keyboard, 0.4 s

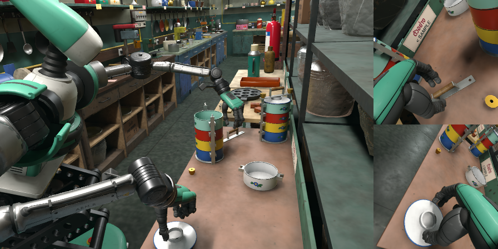R -60 459 496, 0 100 0, 38 0 92, 60, tips 15 9 125, 23 84 125, 6 84 125, -10 40 66, -22 39 60. L 169 444 1060, 0 100 2, -65 -2 76, 32, tips 15 -23 124, 24 -70 125, 7 -71 125, -10 -40 66, -21 -39 60. Base. Camera 507, -2 38 92, 100 6 0

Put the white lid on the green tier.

R> d1 f20 s3 x10 thumb 0 5 0 index 0 -6 0 middle 0 -7 0 L> x1
